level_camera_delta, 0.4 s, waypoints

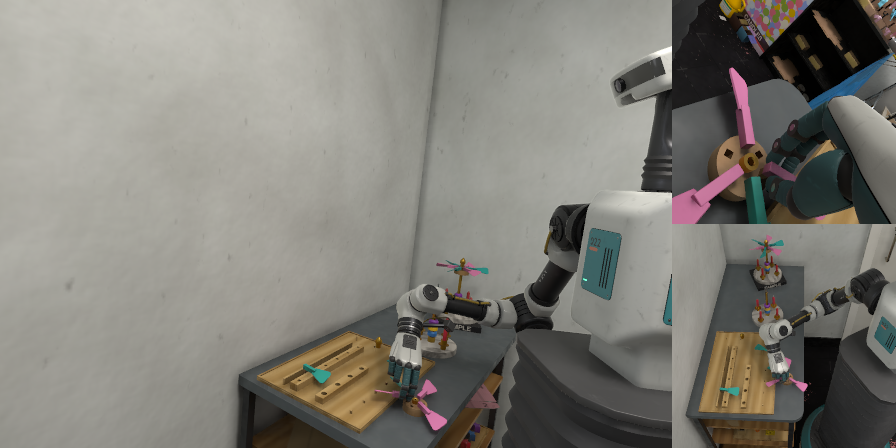R 217 506 899, -11 99 -12, -14 -14 -98, 6, tips 15 36 124, 24 56 125, 6 57 125, -10 43 56, -22 42 51. Base. Camera 545, 1 12 99, 100 -9 0

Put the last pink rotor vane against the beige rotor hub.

R501500505500523500494t503511496i499495498m500495498r500500500l501499501 B500500500
